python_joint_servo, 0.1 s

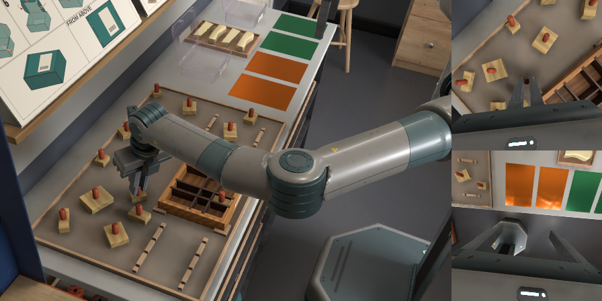R joints 106 45 -84 122 -72 98 -101, 482 -201 261, 0 0 -100, 0 -100 0, 128. L joints 84 55 -91 72 92 -68 -14, 730 476 52, 22 -13 -97, -50 -87 0, 14. Torso joints 639. Base. Camera 251 1202 953, 25 -70 -66, -91 -40 8
right.servo_j([1.843, 0.792, -1.473, 2.132, -1.253, 1.711, -1.769])
right.gripper.move(0.128)
left.servo_j([1.469, 0.966, -1.595, 1.257, 1.610, -1.193, -0.245])
left.gripper.move(0.014)
torso.move(0.639)
base.move(0.000, 0.000, 0.000)

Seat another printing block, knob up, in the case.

left.servo_j([1.474, 0.966, -1.595, 1.258, 1.609, -1.199, -0.246])
left.gripper.move(0.000)
